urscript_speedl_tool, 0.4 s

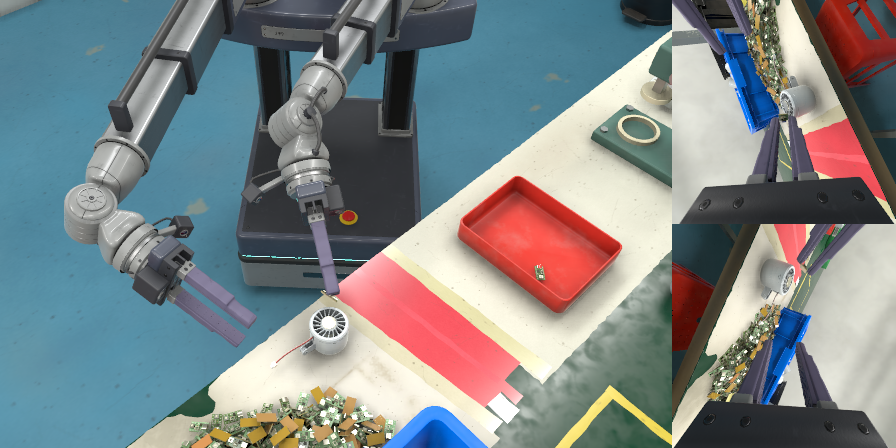R -118 701 398, 80 32 -50, 41 -91 9, 34. L -4 728 477, 22 43 -87, 0 90 44, 12. Camera 803, 0 78 63, 100 0 0

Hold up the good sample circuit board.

speedl(in_tool([-0.001, 0.005, 0.008, -0.01, -0.04, -0.03]), a=5) # right
rq_move(147) # right
speedl(in_tool([0.068, -0.032, 0.043, -0.19, 0.69, -1.31]), a=5) # left
rq_move(223) # left
